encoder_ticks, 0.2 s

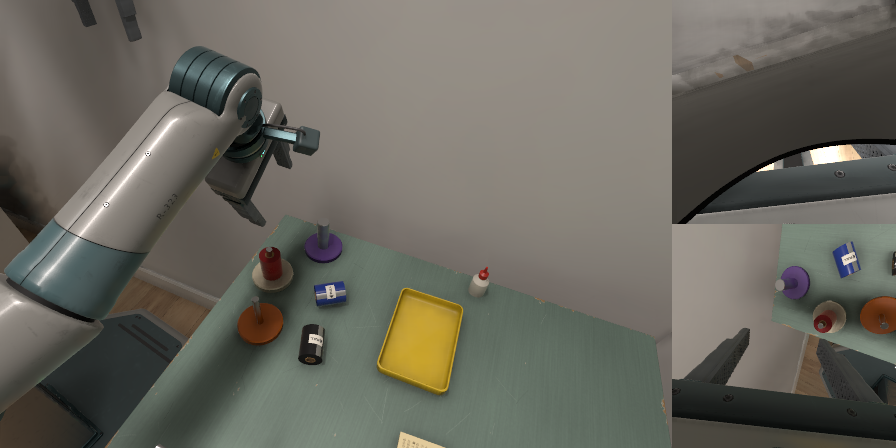R joints -36 38 42 133 66 -84 84, 336 -490 1015, 43 20 -88, -88 -12 -46, 96. L joints 134 -8 -140 119 129 -29 82, 441 -23 1147, 0 0 -100, 0 -100 0, 128. Torso joints 900. Camera -24 -827 1426, 61 36 -71, 53 -85 2
1638,2485,2530,3557,2797,1087,3000,96,3574,1952,452,3402,3511,1716,2984,128,900

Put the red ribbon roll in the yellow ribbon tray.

1643,2513,2423,3602,2649,1059,3022,92,3574,1952,452,3401,3511,1716,2983,128,900
